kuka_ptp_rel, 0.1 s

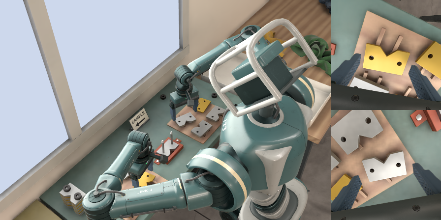R joints 95 42 -110 106 -90 73 -93, 440 -171 61, 0 0 -100, 40 92 0, 95. L joints 84 50 -99 120 -101 80 -98, 373 179 46, 0 0 -100, -18 98 0, 89. Torso joints 413. Base. Camera -247 761 1220, 46 -54 -70, -79 -62 -4

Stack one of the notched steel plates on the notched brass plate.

L: PTP_REL {A1 -0.60, A2 -0.18, A3 -0.30, A4 -0.45, A5 -0.66, A6 -0.51, A7 -0.09}
